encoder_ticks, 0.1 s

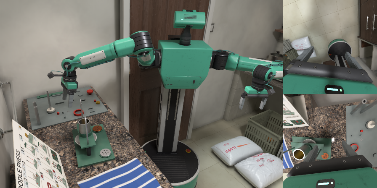R joints 121 6 104 100 69 61 -41, 413 -702 211, 11 -18 -98, -86 -50 0, 83. L joints 84 68 -72 126 96 -101 58, 448 317 188, 0 0 -100, 0 -100 0, 110. Torso joints 684. Base. Camera 1448 -392 814, -88 7 -47, 7 100 3
3426,2121,3231,3182,2836,2737,1585,83,3007,2825,1227,3483,3137,896,2710,110,684,0,0,2048

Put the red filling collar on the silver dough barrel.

3441,2157,3221,3234,2851,2709,1505,83,3007,2824,1227,3483,3136,895,2710,110,684,0,0,2048
